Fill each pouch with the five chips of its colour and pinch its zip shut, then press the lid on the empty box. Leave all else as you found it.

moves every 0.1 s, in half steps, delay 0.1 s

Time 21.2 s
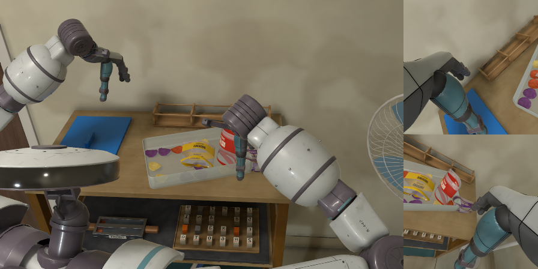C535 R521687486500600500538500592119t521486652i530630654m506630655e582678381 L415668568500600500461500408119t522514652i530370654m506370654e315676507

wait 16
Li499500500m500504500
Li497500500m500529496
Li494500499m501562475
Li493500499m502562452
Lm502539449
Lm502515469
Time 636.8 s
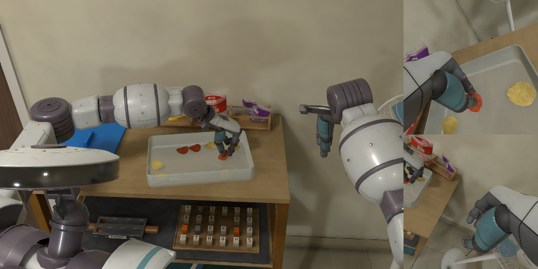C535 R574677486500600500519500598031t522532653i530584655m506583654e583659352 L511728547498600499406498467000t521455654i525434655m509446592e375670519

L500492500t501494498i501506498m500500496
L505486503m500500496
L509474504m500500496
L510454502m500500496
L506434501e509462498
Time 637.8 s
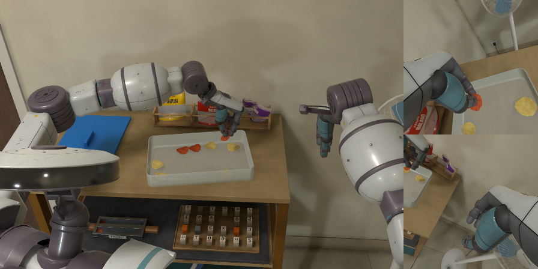C535 R574677486500600500519500598031t522532653i530584655m506583654e584660353 L512706548498600499406498467000t522454653i525436655m509445583e377659518

hold
hold
hold
L494486515503488495500
L490474535508476492500
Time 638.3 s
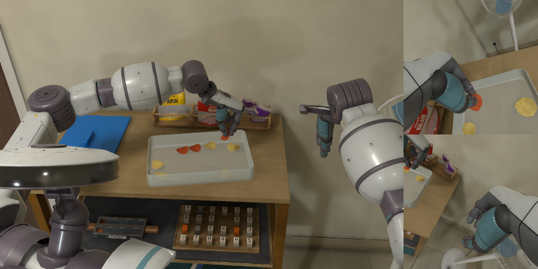C535 R574677486500600500519500598031t522532653i530584655m506583654e583659352 L513706548498600499406497467000t522454653i525436655m509445583e377659518

L485466546511468490500
L485466546511466488500
L485466546513466489500
L484464548513466489500e484468496
L485462546513466489500
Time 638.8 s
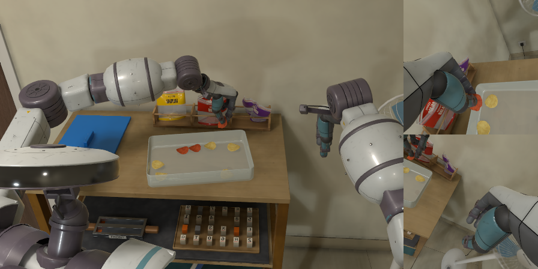C535 R574677486500600500519500598031t522532653i530584655m506583654e583659352 L509697559506599508419510442000t522454653i525436655m509445583e372654518

L485464546513466491500
L488468542513466491500
L489474538513466489500
L490476543513466489500
L485476552513468491500
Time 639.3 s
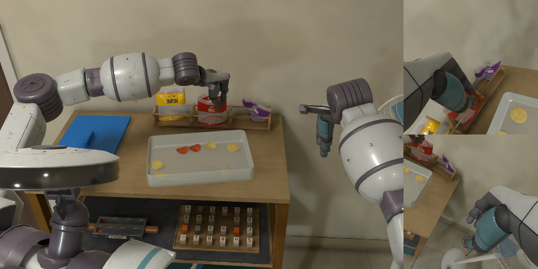C535 R574677486500600500519500598031t522532653i530584655m506583654e584660353 L506688571512597522443524422000t522454653i525436655m509445583e370648517

L481474571510472492500e513488497
L476476591508476494500e513492497
L472484596508478494500i501504499m500500499e515500499
L476502589508478494500
L486522558507486496500
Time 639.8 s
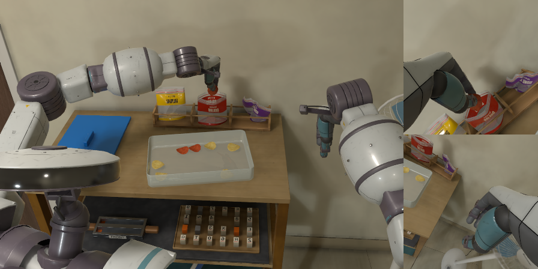C535 R574677486500600500519500598031t522532653i530584655m506583654e584660353 L500682592512594532466534412000t522454653i525436655m509445583e374647516

L494548525
L498554508
L500548502e497520503
L500528500
L500508498
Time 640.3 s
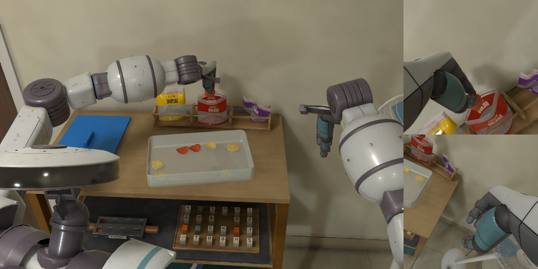C535 R574677486500600500519500598031t522532653i530584655m506583654e584660352 L498692601512593536472538412000t522454653i526436655m509445582e375653518

hold
hold
hold
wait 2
Lt501496499i500503499
Lt500499500i500501500
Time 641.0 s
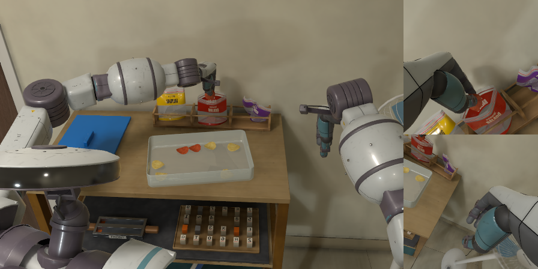C535 R574677486500600500519500598031t522532653i530584655m506583654e584660353 L498693600512593536472538412000t522454653i526436655m509445582e375654518

Lt500501500i500499500
hold
Lt500501500i500498500
hold
Lt501502500i499490502
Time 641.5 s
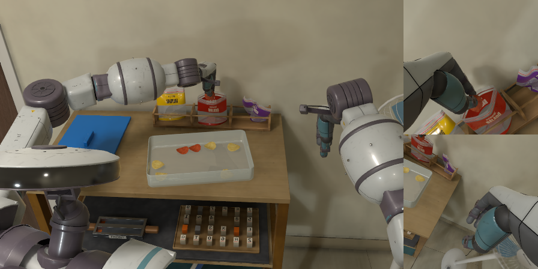C535 R574677486500600500519500598031t522532653i530584655m506583654e584660353 L498693600512593536472538412000t521457653i526438654m509445582e375654518

Lt501506499i499489499m500500503
Lt500511499i498483498m500501507
Li497481500m500500507
Lt500505501i498490501m500500506
Lt500500501
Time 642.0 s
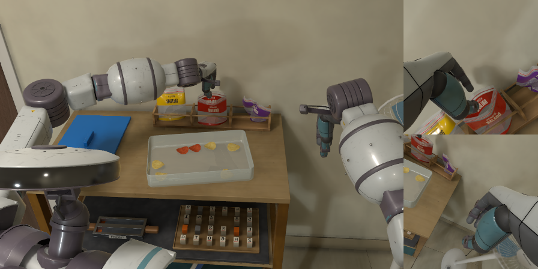C535 R574677486500600500519500598031t522532653i530584655m506583654e584660353 L498693600512593536472538412015t521467653i523418655m509446589e375654518

Lt500498501m499500503
Lt500498500
hold
Lm500500501
L498496500
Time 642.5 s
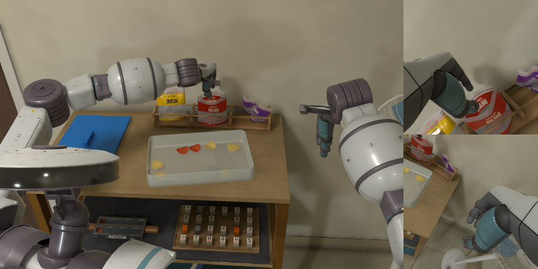C535 R574677486500600500519500598031t522532653i530584655m506583654e584660353 L498693600512593536472538412013t522466653i523418655m508446592e375654518

L496474493500502502500
L490454483500506502500
L478462462497518503500e449476498
Re500504500 L467486442495530505500e422484500
L460504437495536505500e410496497
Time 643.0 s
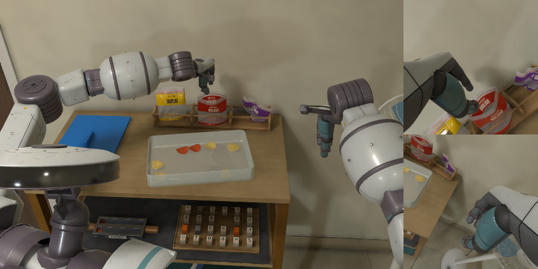C535 R575677486500600500519500598031t522532653i530584655m506583654e584659352 L495686594513593534463536414013t522465653i523418655m508446593e369650517

L463518440495538505500
L474516455495538505500
L483518467492538506500
L485522470492538506500
L481526467493538504500
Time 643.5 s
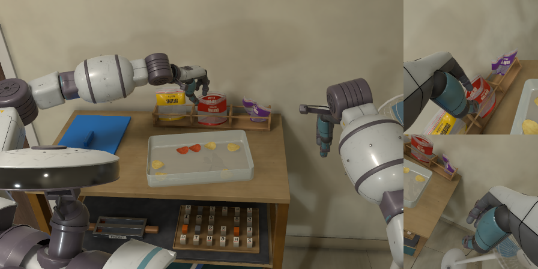C535 R574677486500600500519500598031t522532653i530584655m506583654e584660353 L488689581518595525435530431013t522465653i523418655m508446593e351651516

Re500502500 L477528466493538504500e462512495
L478528464492538506500
L478526464494538507500
L482528465495538505500
L484524471493538504500
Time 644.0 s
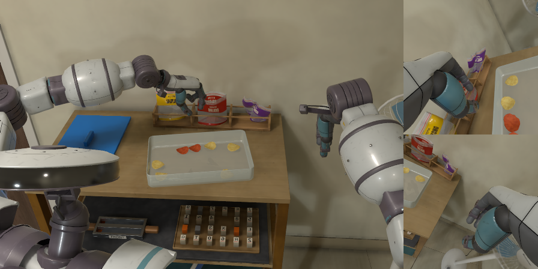C535 R574677486500600500519500598031t522532653i530584655m506583654e584661353 L482696571519597515413524456013t522465653i523418655m508446593e341656515

L489522479492538506500
L490518483494538507500
L492524482494536507500
L488542474495528505500e501530502
L483566467495522503500e488534499
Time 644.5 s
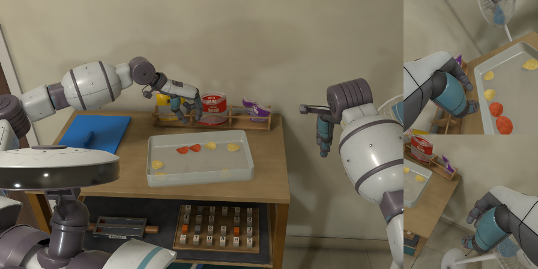C535 R575677486500600500519500598031t522532653i530584655m506583654e584661353 L479702564517598504402517487013t522465653i523418655m508446593e341664516

L484578473496514501500e486540499
L491574487498510501500e492538498
L497546495
hold
hold
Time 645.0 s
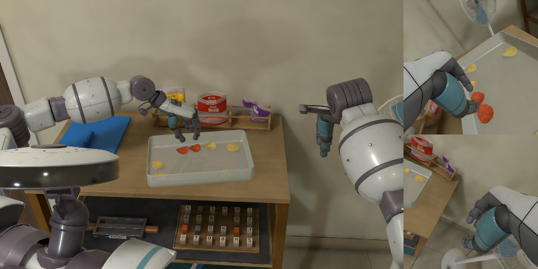C535 R574677486500600500519500598031t522532653i530584655m506583654e584660353 L476718560516599501401516496013t522465653i523418655m508446593e339673516

L500498500
hold
hold
L500502502
hold
hold
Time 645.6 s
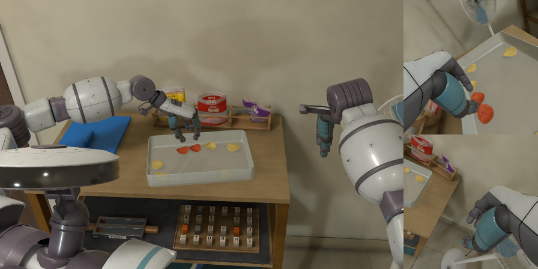C535 R574677486500600500519500598031t522532653i530584655m506583654e584660353 L476718560516599501401516496013t522465653i523418655m508446593e339673516

hold
L506524501
L512546501
L510548500
L502530499
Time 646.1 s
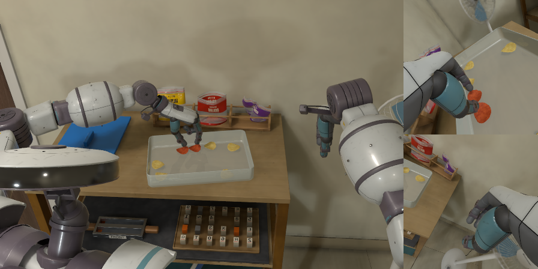C535 R574677486500600500519500598031t522532653i530584655m506583654e584660353 L478725560516599500401516496013t522465653i523418655m508446593e340676516

L489514495
L477504492
L471502491e469494492
L471502493
L483502496
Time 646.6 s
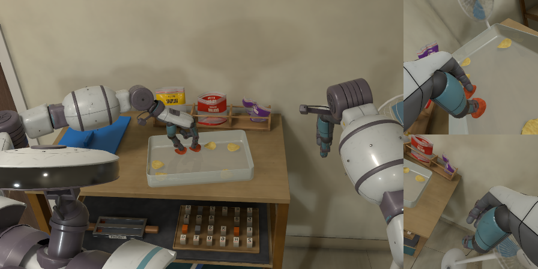C535 R574677486500600500519500598031t522532653i530584655m506583654e584660353 L473727558516599501401516496012t521464653i523418655m508446593e335677515

L494498499t500502500
L500474500
L502450500t500501500
L500458500
L500484500t500499500
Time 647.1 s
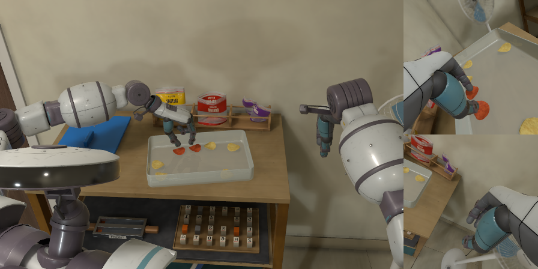C535 R575677486500600500519500598031t522532653i530584655m506583654e584660353 L472720558516599501401516496014t521466653i523418655m508446593e334675515

hold
hold
L492498498499506512500
L483496494500510527500e527464507
L483494494501512531500e537458509
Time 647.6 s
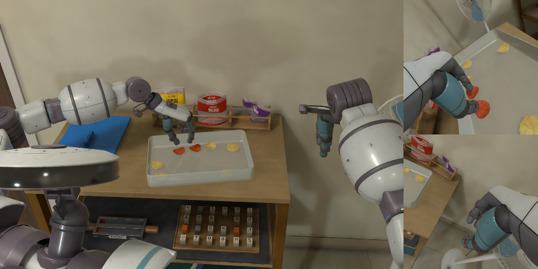C535 R574677486500600500519500598031t522532653i530584655m506583654e584660353 L470720558510600500400510499013t521465653i523418655m508446593e335674515

L485494494500510527500e535466509
L490498498500506516500
hold
hold
hold
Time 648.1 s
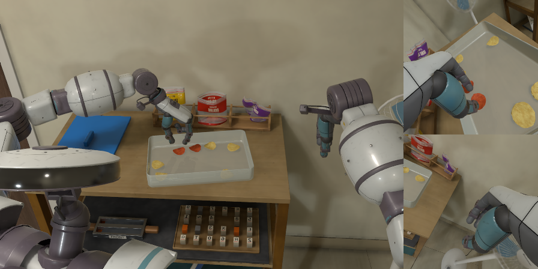C535 R574677486500600500519500598031t522532653i530584655m506583654e584661353 L467719557494600500400494505013t521465653i523418655m508446593e341667516

hold
L500500500
L500500498
hold
hold
hold
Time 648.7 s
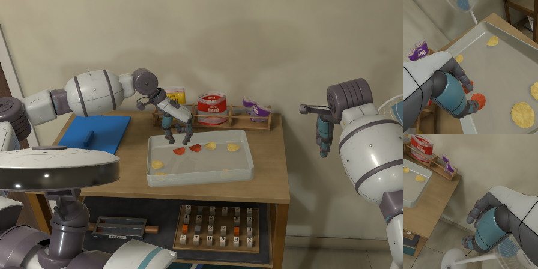C535 R574677486500600500519500598031t522532653i530584655m506583654e584661353 L467719556494600500400494505013t521465653i523418655m508446593e341667516

L508524500
L513548499
L511550498
L504534499e504508501
L500516500e502500500
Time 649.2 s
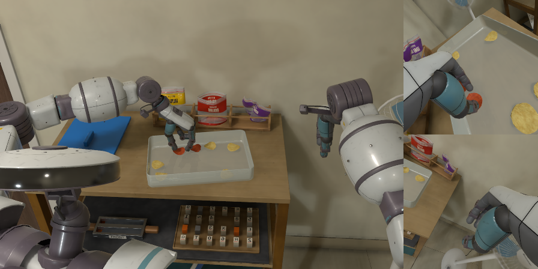C535 R575677486500600500519500598031t522532653i530584655m506583654e584661353 L469727556494600500400494505013t521465653i523418655m508446593e343671517

L498504500
hold
L500504500500500502500
hold
hold
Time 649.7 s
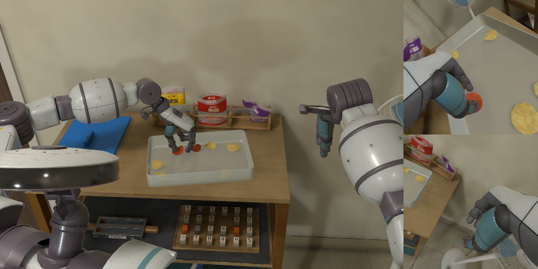C535 R574677486500600500519500598031t522532653i530584655m506583654e584661353 L469728556494600500400494505012t521465653i523419655m508446593e343670517

L496502501499500496500t500499500i500501500
L492502500500500492500t500495500i500505500
L491500502
L494500501t500496500i501505500
L496500499t500496500i501505500
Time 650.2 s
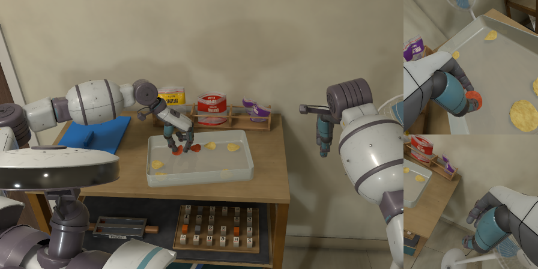C535 R574677486500600500519500598031t522532653i530584655m506583654e584661353 L468728556498600500400498505006t521461653i523423655m508446593e340672516

L496500499t500496500i501505500
L496500501t500496500i500505500
L494500501t500496500i500505500
L494502501t500496500i500500499
L494502501t500496500i500499500
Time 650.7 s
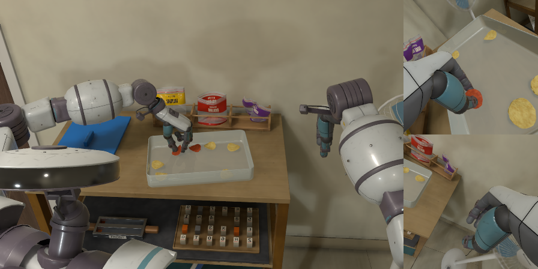C535 R574677486500600500519500598031t522532653i530584655m506583654e584661353 L467728556498600500400498505000t522455653i524429656m508446593e339672516

Lt500499499i501504499
L500500500t500497499i501510498m500500497
L500498500t500498499m500501496
L500496500t500496499i501506498m500500496
L500496502m500500496
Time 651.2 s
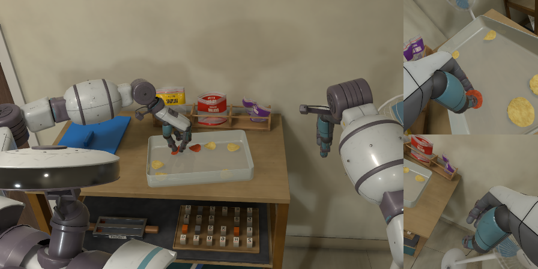C535 R575677486500600500519500598031t522532653i530584655m506583654e584661353 L466727556497600500400497505000t522454653i525432655m508446590e338672516

L500492502m500500496
L500484500t501495498m500500496
L500474500
L500454500t501496499i500502500m500499497e502480500
L500434500e500466498
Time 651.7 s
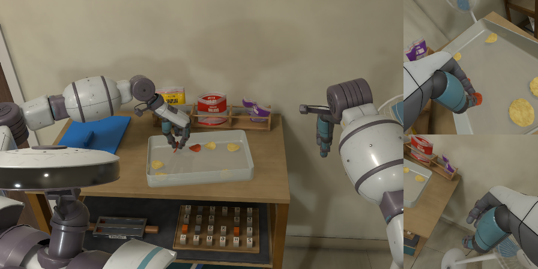C535 R574677486500600500519500598031t522532653i530584655m506583654e584661353 L466723556497600500400497505000t522453652i525433654m508446584e338671516

L502418500e506462499
L500416500e508462500
L500448498i501503499e502476499
hold
L500502502
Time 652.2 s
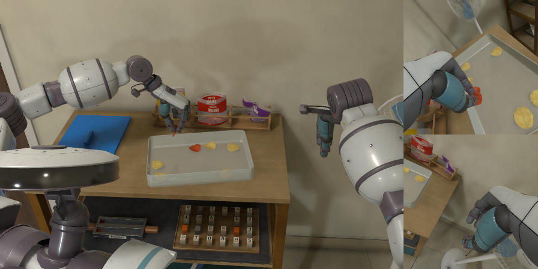C535 R575677486500600500519500598031t522532653i530584655m506583654e584661353 L466705556498600500400498505000t522452652i525433655m508445582e339662516

Li500503499
L500500500
hold
L505496505500494498500
L510488517503482495500
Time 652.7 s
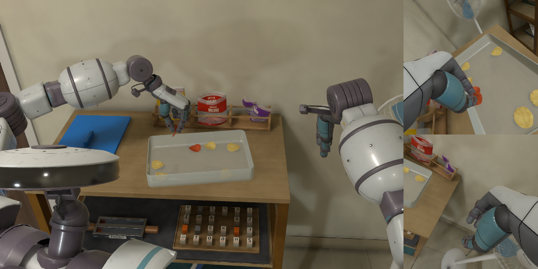C535 R574677486500600500519500598031t522532653i530584655m506583654e584660353 L466706556498600500400498504000t522452653i525434654m508445582e339662516

L517480525506472491500
L518476527507466489500
L520474528507464489500e495476497
Re500496498 L522472530509464490500e499470498
L522474530509464490500e501470496
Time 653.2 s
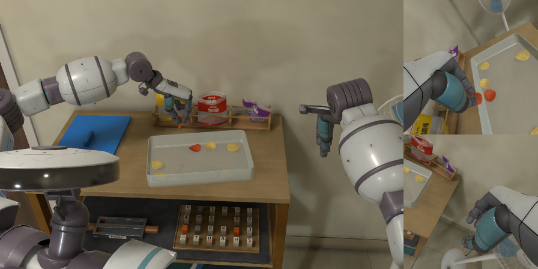C535 R574678486500600500519500598031t522532653i530584655m506583654e584661353 L471700564505600505403506477000t522452653i525434654m508445582e338658515

L522472530509464488500
L520478528509464490500
L522474530509464490500
L522474528509464490500
L521476526509464490500
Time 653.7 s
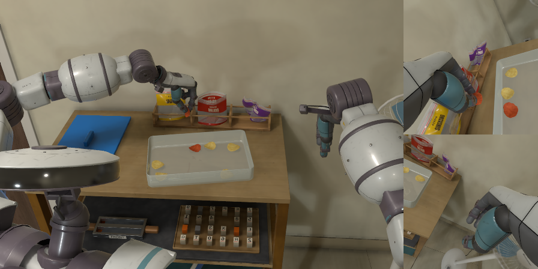C535 R574677486500600500519500598031t522532653i530584655m506583654e584660353 L477693572511598514417517447000t522452653i525434654m508445582e340652514

L519480523509462490500
L519482523509462490500e526484502
L522482526509464490500e531482501
L528478536511466490500t502496499
L539480551508466492500
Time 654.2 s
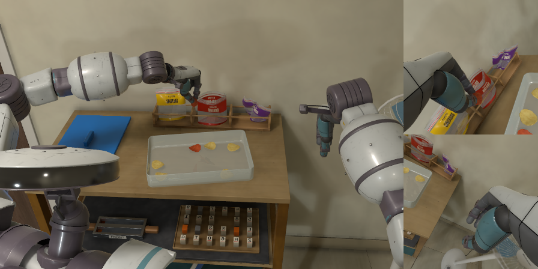C535 R574677486500600500519500598031t522532653i530584655m506583654e584660353 L483688580514596525441528424000t522452653i525434654m508445582e347647515

L553474570508468492500e585490506
L559482578508470492500e598494505
L558492574508470492500e602506504
L544514556508476494500e582516503
L523538532505488497500e542524504
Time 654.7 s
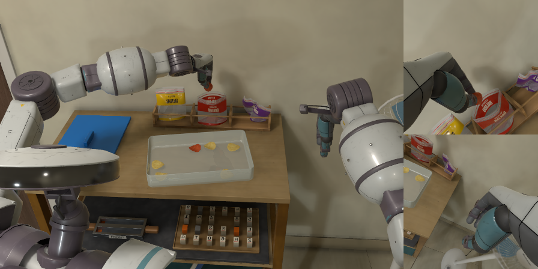C535 R575677486500600500519500598031t522532653i530584655m506583654e584660353 L496683598513593533467536413000t522452653i525433654m508445582e369646516

L507550514e513522505
L499550504
L500536500
hold
hold
